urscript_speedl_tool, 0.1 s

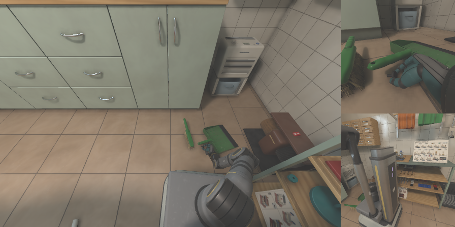R 279 988 446, -57 69 45, 62 0 78, 8, tips 13 25 104, 13 54 105, 5 37 54. Base. Camera 1004, 0 77 63, 100 0 0

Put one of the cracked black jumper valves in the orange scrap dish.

speedl(in_tool([0.006, 0.002, -0.052, 0.00, 0.00, 0.00]), a=5)
rq_move(255)
set_thumb([0.000, 0.000, 0.000])
set_index([0.000, 0.000, 0.000])
set_middle([0.000, 0.000, 0.000])
set_base([0.000, 0.000, 0.00])
